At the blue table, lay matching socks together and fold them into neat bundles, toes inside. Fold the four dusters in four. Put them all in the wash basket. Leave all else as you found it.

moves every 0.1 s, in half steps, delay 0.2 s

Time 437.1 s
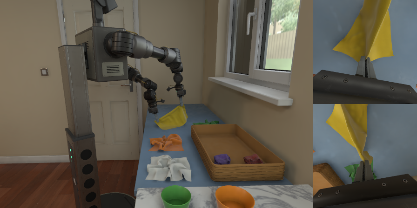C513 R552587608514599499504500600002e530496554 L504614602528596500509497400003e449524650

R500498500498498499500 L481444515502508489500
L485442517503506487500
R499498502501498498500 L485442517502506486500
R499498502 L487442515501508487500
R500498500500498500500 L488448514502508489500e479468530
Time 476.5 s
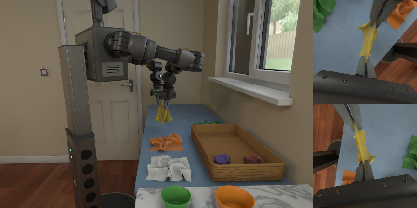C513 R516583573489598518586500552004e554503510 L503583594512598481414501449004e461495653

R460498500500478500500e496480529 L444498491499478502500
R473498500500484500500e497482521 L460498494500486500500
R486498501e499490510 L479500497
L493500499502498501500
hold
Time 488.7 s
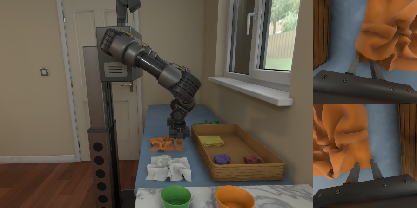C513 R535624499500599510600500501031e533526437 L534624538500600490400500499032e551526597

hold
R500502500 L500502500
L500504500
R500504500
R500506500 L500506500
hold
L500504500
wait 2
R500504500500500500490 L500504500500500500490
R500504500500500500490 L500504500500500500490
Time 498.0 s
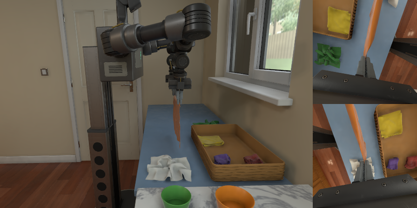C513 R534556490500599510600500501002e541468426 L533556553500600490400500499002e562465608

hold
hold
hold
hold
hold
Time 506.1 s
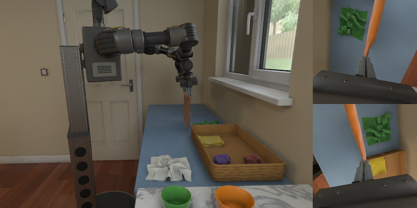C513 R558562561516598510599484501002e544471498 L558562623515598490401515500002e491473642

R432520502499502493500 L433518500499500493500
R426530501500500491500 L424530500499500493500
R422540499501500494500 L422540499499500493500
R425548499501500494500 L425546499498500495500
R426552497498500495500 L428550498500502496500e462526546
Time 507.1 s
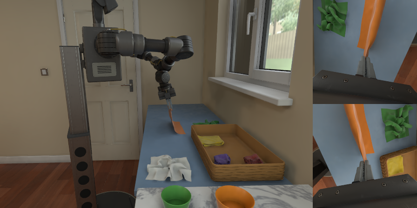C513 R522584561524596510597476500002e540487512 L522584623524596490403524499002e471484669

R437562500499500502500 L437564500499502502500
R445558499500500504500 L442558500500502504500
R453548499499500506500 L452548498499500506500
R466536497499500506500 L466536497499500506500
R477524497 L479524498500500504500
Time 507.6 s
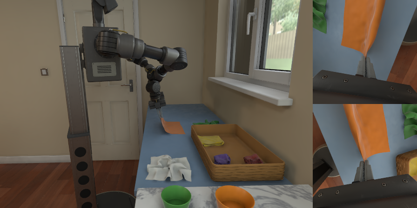C513 R509598561522597510598478500002e534501520 L508598623522597490402522499002e465495673

R489512499 L488512501
R496504500502500501500
hold
hold
R500500500
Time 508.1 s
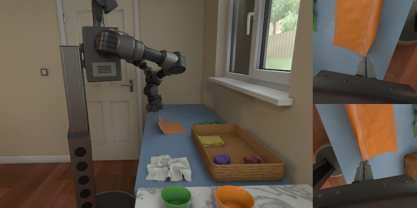C513 R505601561520597510598480500002e533504520 L505601623520597490402520499002e464497673

hold
R504500500499500502500 L505500498502500501500
R513502500500500504500 L514500498500500504500
R528502498501498507500 L525502499500500509500
R539504497499498511500 L534504499499498511500
R546508498500498513500 L542508496501498512500e540496464
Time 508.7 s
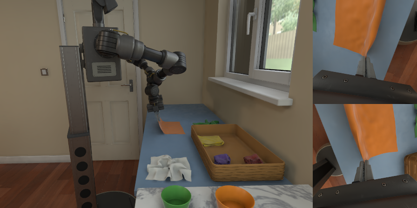C513 R508602561517598510598483501002e535504517 L507602623517598490401517499002e467497671

R550512498500500513500e518492460 L546512498501498512500e545498458
R550514498501498512500 L547514499501498512500
R550518498500498509500 L545518500500498509500
R547522499501498507500 L541522498500498509500
R547526499501498507500 L542526496501498507500
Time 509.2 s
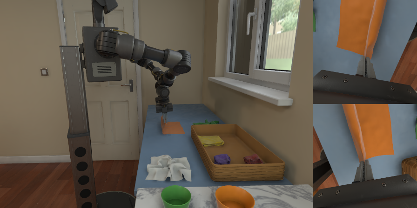C513 R521605561506599510600493503002e539503507 L519605623507599490400507497002e477497660

R546528498501498507500 L542528496499498506500
R546532498500498504500 L539532497500498504500
R543534499500500504500 L538534499501498503500
R538536499 L538538499501500503500
R534536499499500502500 L534538499501500503500
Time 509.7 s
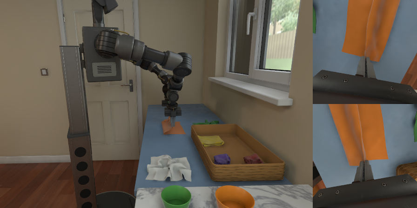C513 R534614560500599510600500504002e538507504 L531614622501599490400501496002e484504647

R527534500 L528534498
R521530499 L521528499
R513520500 L514520498
R509512500 L507512499
L502506501
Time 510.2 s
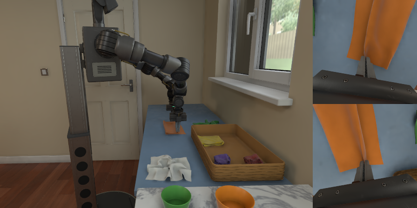C513 R540621560500600510600500504002e536512506 L537621622500599490400500496002e488513634

hold
hold
hold
L502496501
L506492501
L511492501
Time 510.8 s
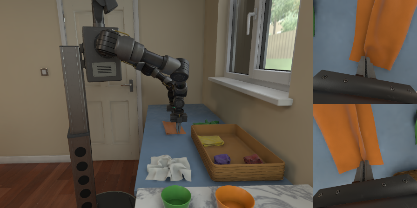C513 R540622560500600510600500504002e536513506 L537622622500600490400500496002e488513633

L513494502
L508502502
R502502501 L499506502
L488508501
R500502500 L483506503
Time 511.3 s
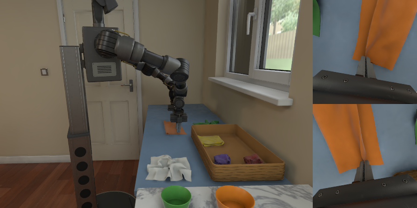C513 R540622560500600510600500504002e536513506 L539621622500600490400500496002e489514630

L484504501
L488502501
hold
hold
hold
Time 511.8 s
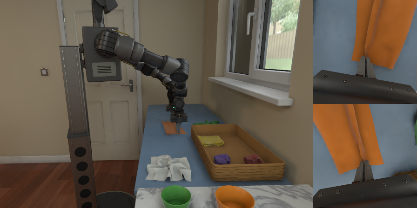C513 R540622560500600510600500504002e535513507 L536622622501600490400500496002e487514634

R500500500 L500494500500500496500
L500488500501500489500
L502480501500500482500
L503476499501500476500
L503480499500500469500
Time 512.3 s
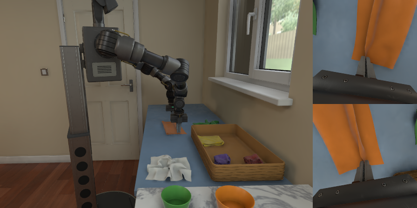C513 R541622560500600510600500504002e535513507 L536620622508599491400507496002e485511641

R500500500 L504488500502500465500e463492562
Re500494504 L505494498500500464500
L507494499501500462500
L504498500501500462500
L504498502501500462500
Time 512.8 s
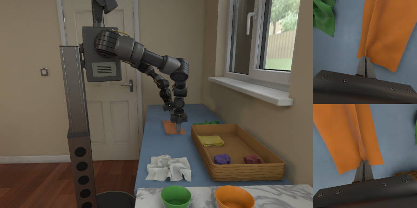C513 R541622560500600510600500504002e535512507 L538617622537593492407536496002e476510656

L503496499500500464500
L503496499503500463500
L503496499501500467500
L500498500501500471500e460540514
L502496501502500479500
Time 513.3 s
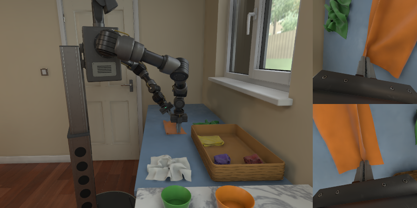C513 R541622560500600510600500504002e535512507 L539616622565575493424565496002e465517663

L500498500501500485500
hold
L500502500
hold
hold
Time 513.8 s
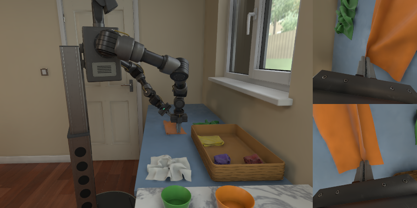C513 R541622560500600510600500504002e535513507 L539615622572569493430572497002e461522664

L496504500499500506500
L493508501500500513500
L490512502498500521500
L487516503500500527500
L487516503500500531500
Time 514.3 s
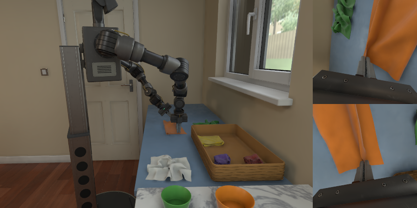C513 R540622560500600510600500504002e535513507 L537617623566575492425565496002e462520664

L487516503498500535500
L489514504497500537500
L493510501499500538500
L493510501499500538500
R501502498 L496508500500500536500
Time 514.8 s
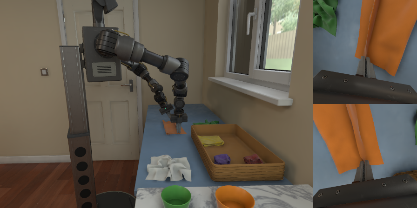C513 R540622560500600510600500504002e535513507 L535621623541591491409541496002e470516659

L496508500500500536500
R498502499 L496506498498500535500
R500502500 L498502499497500532500
R500502500 L497502501500500527500
L497502501501500521500
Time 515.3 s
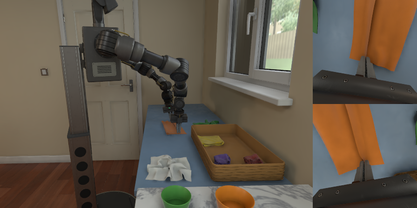C513 R541623560500600510600500504002e535513507 L534623623509599489400508495002e481514646

L498502499500500513500
L500502500501500507500
R500500500
hold
hold
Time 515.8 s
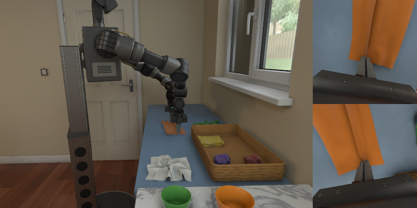C513 R541623560500600510600500504002e535513507 L534623623500599490400500495002e485515637

hold
R500502500
hold
R500502500
R500502500
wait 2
R500502500500498500536 L500502500500500500536
R504502500 L504502500
R509502500 L508502502
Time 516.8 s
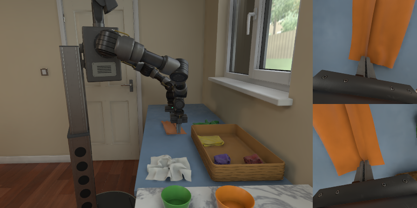C513 R541623560500600510600500505002e535513507 L534623623500599490400500495002e485515637

R512502499 L511502501
R510502498 L512500499
R509502500 L512500499
R511502501 L512500499
R512502499 L512500499
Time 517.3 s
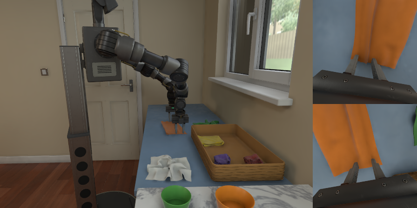C513 R543623560500600510600500505038e535513508 L536623623500599490400500496038e486516634

R512502499 L510502498
L506502501
hold
hold
hold
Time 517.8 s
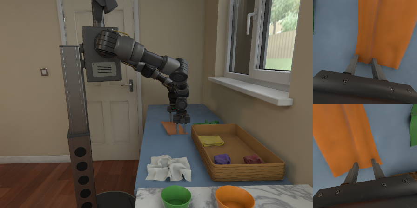C513 R545624560500600510600500505038e535513508 L538623623500599490400500495038e487517630

R503488499500502500532 L500486500500500500532
R503470499 L500470500
R502452501 L502450501
R497442501 L500442500
R498448499 L497448501
R498462499 L498464499
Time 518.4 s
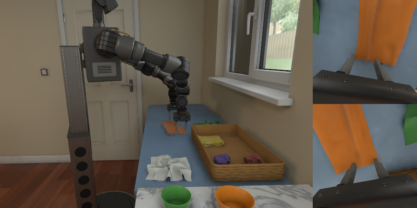C513 R545615560500600510600500504070e538508506 L538615623500600490400500495070e487510637

L498482499
R502494501
hold
R500500500
L500500500 B500500501
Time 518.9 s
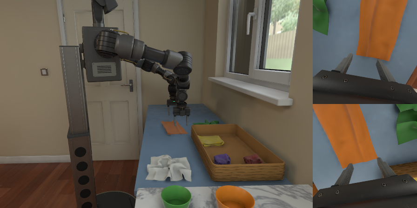C513 R545610560500600510600500504070e539504504 L538610623500599490400500495070e487506640

B500500510
B500500526
R498500504500498500500 L498500504 B500500544
L496500507 B500500557
L496500507 B500500564
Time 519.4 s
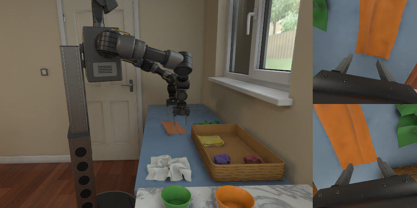C513 R543610569499599510599500511070e541504513 L532610631501600490401500489070e480507645

R498498503 B500500562
B500500556
B500500542
B500500525
R504500496 L503500497
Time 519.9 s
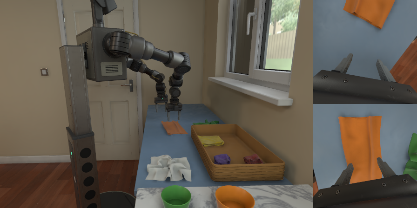C513 R533610595497600509595500531070e542504541 L509610654503599490405500469070e454506657

L504500496
hold
hold
hold
hold
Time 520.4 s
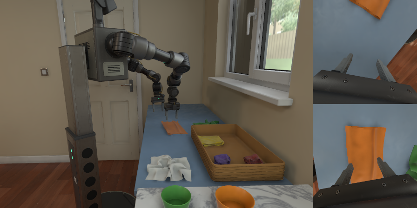C513 R532610598497599509594500534070e542504543 L506610656503599490406500467070e453507657

R504498498500494500500 L501498490499494499500
R510496495500488500500 L503496476499486499500
R514494494500482500500 L504494460499478499500
R514494491501476501500 L506490453497474497500
R517492491501470501500 L507490446496470496500
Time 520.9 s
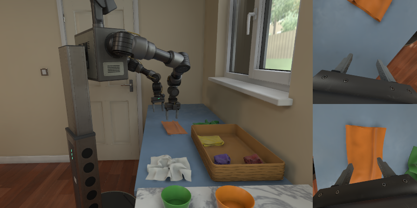C513 R533609598496600509592500539070e543503542 L507609653505599490408500460070e452507658

R518492492501468501500 L507490443496468496500
R518492492500470500500 L507490440494466497500
R518492490500470500500 L508490442494466497500
R518492492501470501500 L508490442494468497500
R518494492501468501500 L508492442496468496500
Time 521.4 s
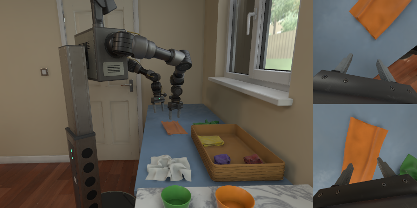C513 R537608595493599508579500562070e544500541 L509607638511599489423501436070e449510660

R515494492500468500500 L509492440496466496500
R515496492500468500500 L511496439496466496500
R513498495501468501500 L514498439497468497500e512516478
R513498495501466501500e499500501 L514500439498468496500e516516474
R513500495500466500500e499506499 L515502437498468496500e515522470
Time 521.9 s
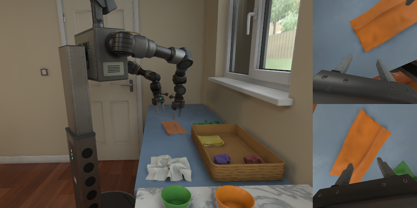C513 R541606593490599507557500582070e545497541 L511605623517598489446500416070e450515657

R511502494500466500500e497510500 L516504436497468494500e516524468
R510502495500466500500e496506504 L518506437498468493500
R508502497500466500500e495504506 L516506439500468494500
R508502497500466500500e493504507 L516504439498468496500
R507504496500468500500e495508506 L516504439497470494500
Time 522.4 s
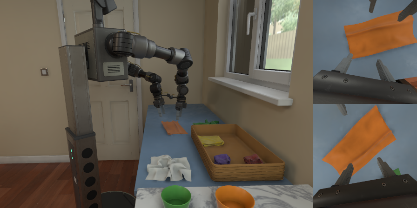C513 R545606592488599503526500596070e544498542 L516606605525597495475501403070e454520647

R507502496500470500500e495506506 L515504446498472496500
R506502497500474500500e495506506 L511506456498476496500
R506500500500482500500 L510502469500484497500
R503502500500488500500 L504502479500490497500
L502500489
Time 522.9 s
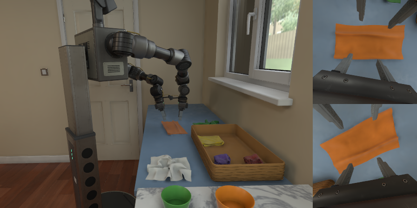C513 R547607591487599500502500600070e543500543 L519607593529596499498500400070e459525637

L500500497
hold
hold
R499510501500496500500 L501510499500496500500
R496524502500492500500 L501524496500490503500
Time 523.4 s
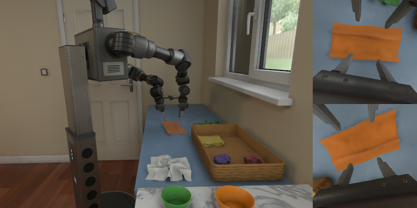C513 R547607591487599500499500600070e542500544 L520607591530596500500500400070e459525636

R493538504499488501500e476538513 L500536494500486503500
R493544504499486501500e471548516 L501542493500486503500
R492548506501486501500 L501548493500488503500
R493548504500490500500 L500548494500490503500
R496540502500494500500 L498538496
